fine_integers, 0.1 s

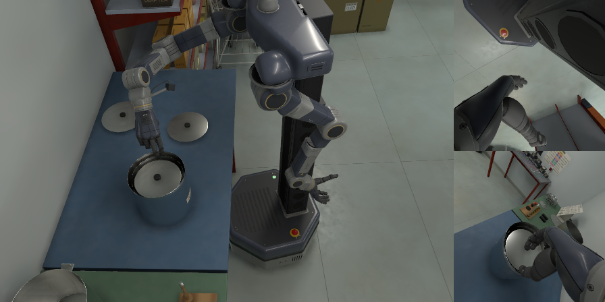R 457 150 1074, 1 4 -100, -3 100 4, 45, tips 15 17 124, 24 77 126, 6 77 126, -10 40 66, -22 39 58. L -209 194 646, -98 -1 -19, -19 0 98, 96, tips 15 21 118, 21 -115 119, 4 -115 120, -13 -116 117, -28 -113 96. Base. Camera 342 1041 2051, -8 -63 -77, -98 21 -7
45738,15028,107364,-475,31333,597,4503,1488,1654,12442,2385,7652,12561,578,7661,12571,-1015,4036,6555,-2182,3910,5785,-20927,19383,64561,13513,-13434,-11084,9600,1486,2120,11808,2094,-11490,11936,398,-11487,12000,-1256,-11551,11671,-2803,-11266,9624,0,0,0

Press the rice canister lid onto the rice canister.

44080,10259,105308,-511,31382,539,4537,1502,1597,12445,2378,7725,12573,574,7666,12567,-1017,4033,6592,-2068,3912,5934,-20925,19360,64570,13532,-13446,-11083,9600,1492,2143,11799,2090,-11487,11938,398,-11561,12083,-1260,-11523,11647,-2804,-11264,9626,1,-6,0
